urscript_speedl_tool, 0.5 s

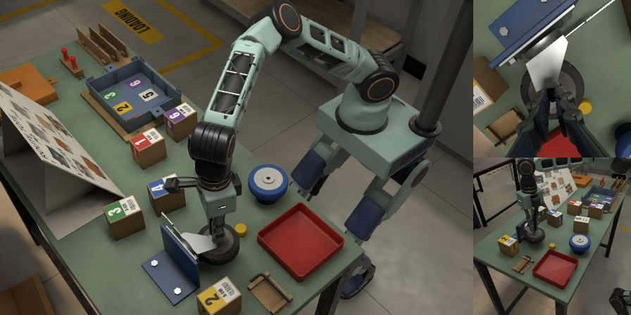R -37 913 594, 0 100 0, -32 0 95, 10. Base. Camera 1025, 1 75 66, 100 -1 0

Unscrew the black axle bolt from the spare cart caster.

speedl(in_tool([-0.002, -0.005, -0.004, 0.02, -0.01, 0.45]), a=5)
rq_move(207)
set_base([0.000, 0.000, 0.000])
